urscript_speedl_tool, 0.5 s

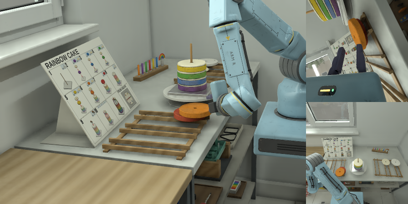R 164 493 1394, -35 39 85, 14 92 -36, 30. Base. Camera 570, -2 31 95, 100 5 0

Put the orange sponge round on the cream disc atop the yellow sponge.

speedl(in_tool([-0.012, 0.055, -0.011, 0.13, -0.17, -0.05]), a=5)
rq_move(149)
set_base([0.000, 0.000, 0.000])
